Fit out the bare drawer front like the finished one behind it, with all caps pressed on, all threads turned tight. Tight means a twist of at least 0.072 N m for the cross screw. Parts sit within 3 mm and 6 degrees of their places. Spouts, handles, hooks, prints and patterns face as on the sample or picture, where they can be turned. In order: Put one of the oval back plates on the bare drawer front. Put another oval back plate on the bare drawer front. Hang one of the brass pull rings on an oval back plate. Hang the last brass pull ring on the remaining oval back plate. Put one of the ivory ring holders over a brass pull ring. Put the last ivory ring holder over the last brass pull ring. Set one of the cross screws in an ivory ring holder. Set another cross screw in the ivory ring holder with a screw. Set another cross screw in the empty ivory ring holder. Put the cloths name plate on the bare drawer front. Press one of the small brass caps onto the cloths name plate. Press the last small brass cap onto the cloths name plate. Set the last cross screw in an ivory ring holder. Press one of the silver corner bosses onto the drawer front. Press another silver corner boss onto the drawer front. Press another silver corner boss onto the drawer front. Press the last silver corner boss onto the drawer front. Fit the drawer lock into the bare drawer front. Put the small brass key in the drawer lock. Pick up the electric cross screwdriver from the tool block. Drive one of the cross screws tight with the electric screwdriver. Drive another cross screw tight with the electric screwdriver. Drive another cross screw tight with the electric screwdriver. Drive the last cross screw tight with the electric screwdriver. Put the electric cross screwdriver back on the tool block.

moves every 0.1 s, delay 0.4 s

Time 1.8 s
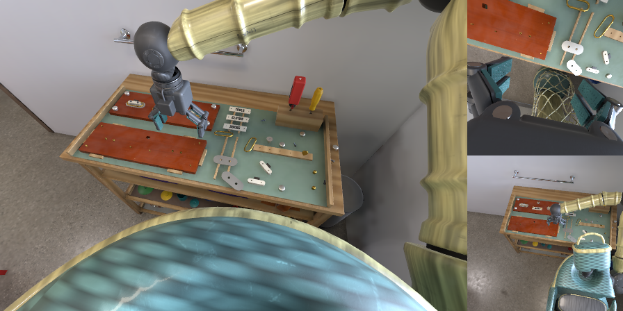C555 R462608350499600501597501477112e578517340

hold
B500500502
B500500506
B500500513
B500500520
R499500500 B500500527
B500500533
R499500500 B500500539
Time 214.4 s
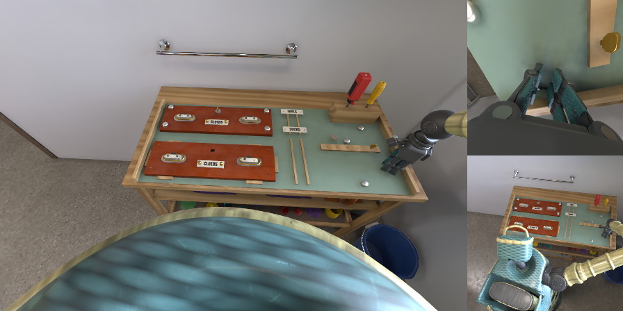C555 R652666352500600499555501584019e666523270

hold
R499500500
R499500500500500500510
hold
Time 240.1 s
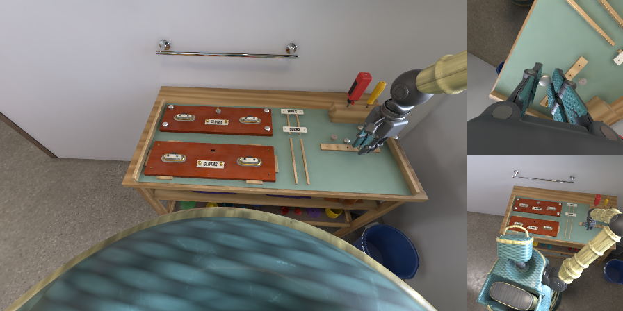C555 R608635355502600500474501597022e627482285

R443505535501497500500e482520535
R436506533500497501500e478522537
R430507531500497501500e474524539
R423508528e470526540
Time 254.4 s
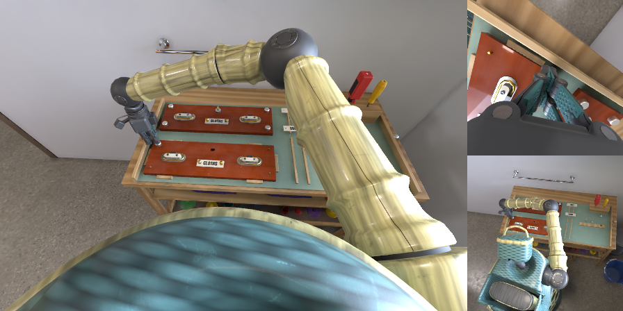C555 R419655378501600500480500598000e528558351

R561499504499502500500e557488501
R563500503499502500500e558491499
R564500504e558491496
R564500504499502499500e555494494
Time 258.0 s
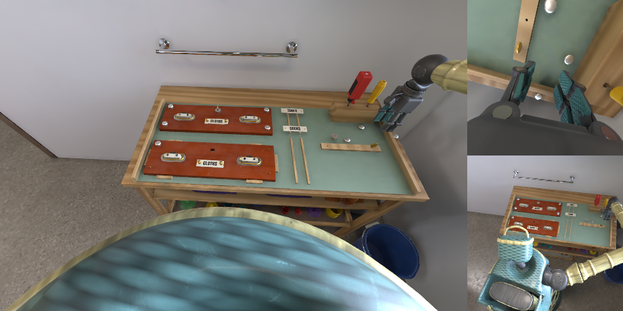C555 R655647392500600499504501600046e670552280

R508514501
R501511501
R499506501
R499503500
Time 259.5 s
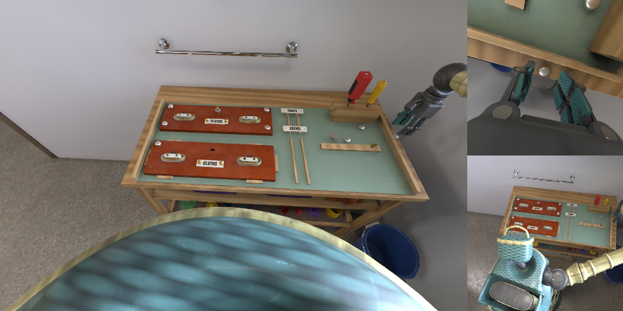C555 R676655394501600500506500600046e671558280

R500517499499500500500
R500521499e499512504
R500519499
R500515499
R500508500
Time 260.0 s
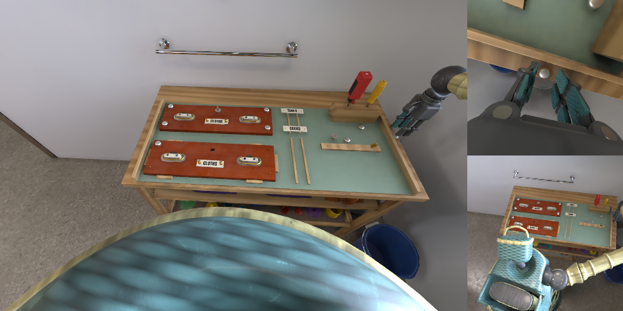C555 R676659393501600499506501600034e670559281

R499504500
R499502500
hold
hold
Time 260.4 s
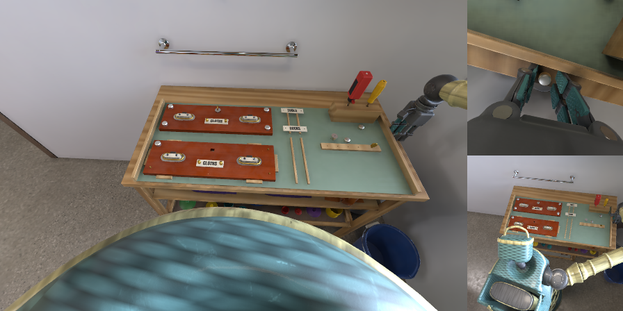C555 R676665393501600499506501600034e670562282

R499499499500500500466
hold
R500499500
hold
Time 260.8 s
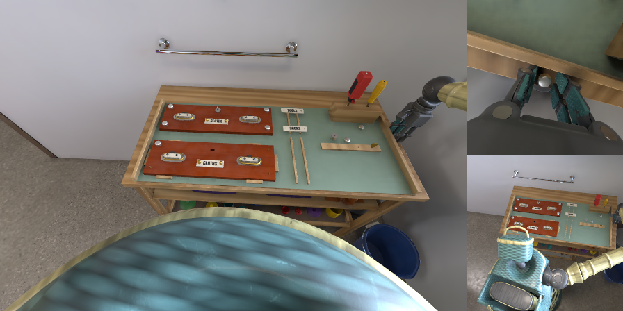C555 R676666393501600499506501600034e670563283

hold
hold
R499491500
R498482500
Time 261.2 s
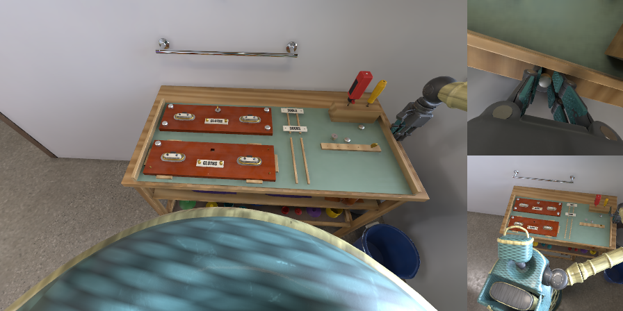C555 R676666393501600499506501600022e670563283

R495469499
R490460498e503483490
R476463496e503484490
R462474494e502487492
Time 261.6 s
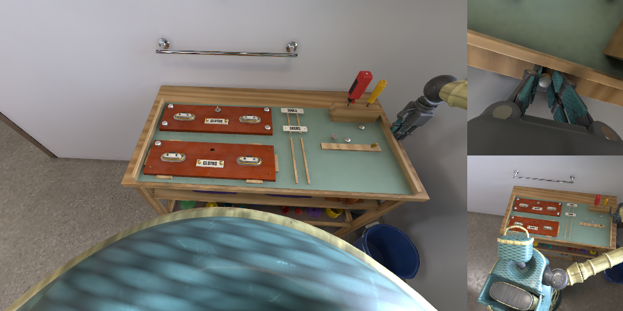C555 R676664393501600499506501600022e670562282

R450487493e501491495
R442496491
R438500489
R437500489e496494506
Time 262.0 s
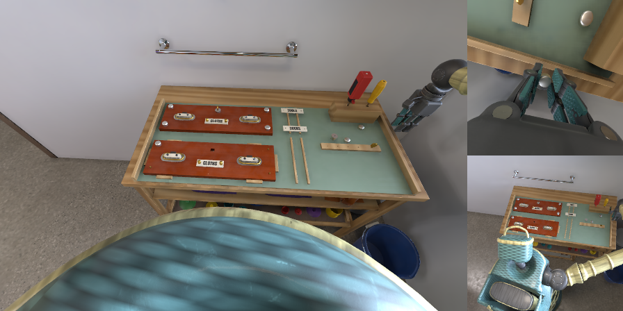C555 R666649392501600499506501600022e671554278

R437499490e495495508
R438500490e493494512
R438500490e491493515
R437500490e490494517
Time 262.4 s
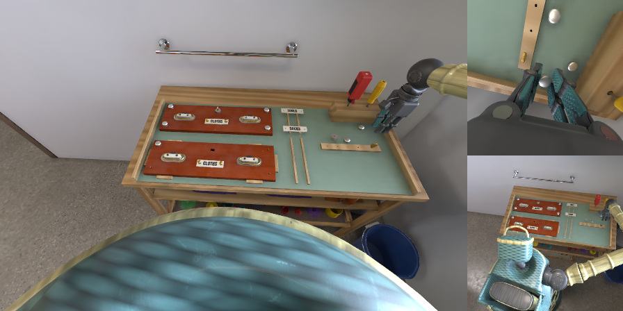C555 R644648388502600499506501600022e671551278

R437500490e488494520
R438500490e486493522
R439500490e484494524
R438499490e481493526
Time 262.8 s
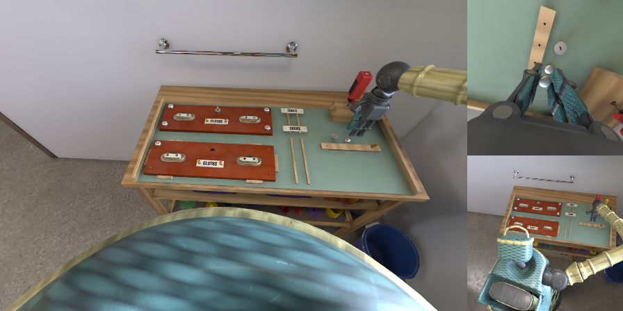C555 R617648384502600499506501600022e668548283

R438499490e479494528
R438499490e477494529
R439500490e475495530
R439500489499500501500e472496531
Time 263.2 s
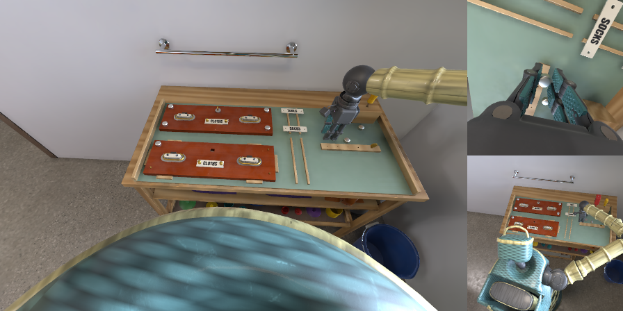C555 R590648379502600499506501600022e662546293

R438500489e469496532
R438500490e466497533
R439500490e464497532
R439499490e462497531
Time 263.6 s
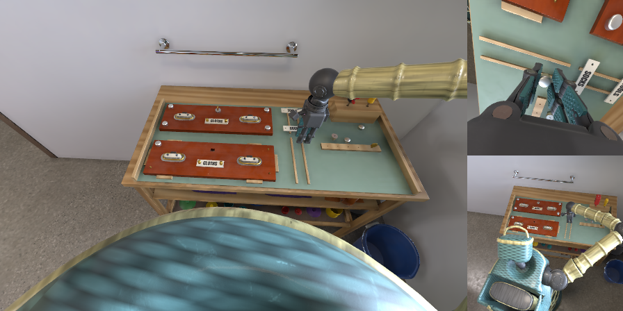C555 R560648374502600499506501600022e648542309

R438499490e458498531
R439499490e456499530
R439500489e455500528
R439500489e453501526
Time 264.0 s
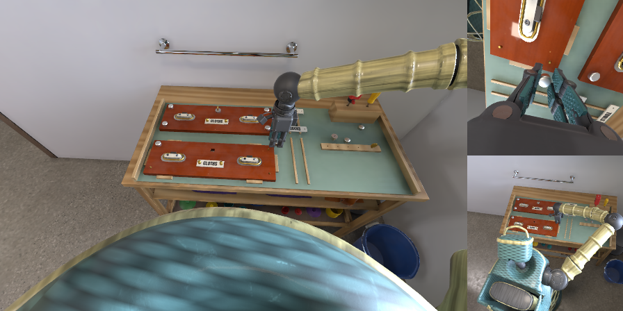C555 R537648370501600498506501600022e636541320

R439500490e452501524
R439499490e450501522
R439500490e448503520
R439500490e447505518
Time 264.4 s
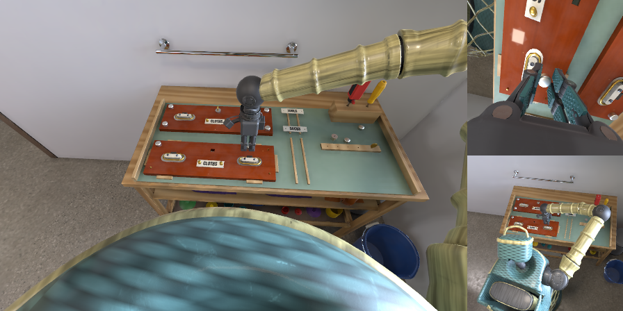C555 R510648366502600498506501600022e616540334

R439499489e447504515
R439499489e445506513
R439500490e445507510
R439500490e444506507
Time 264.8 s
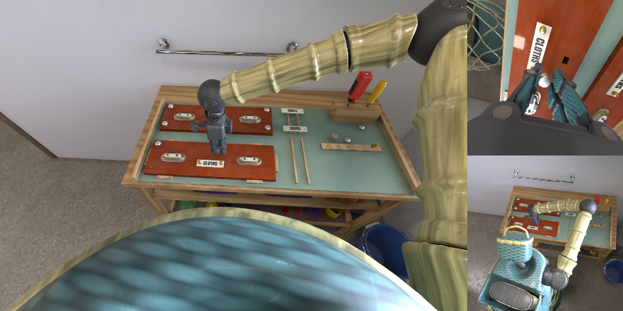C555 R483648362502600498506502600022e594541344

R439500490e445508505
R439499490e444507502
R442500490e448509500
R446501491e451511498
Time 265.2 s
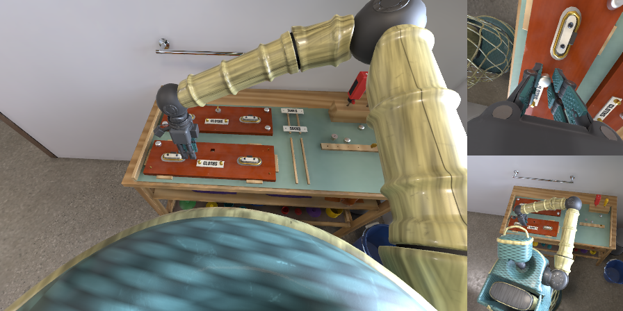C555 R456648357502600498506502600022e569543350

R459507493
R473514495
R487515498
R496513499
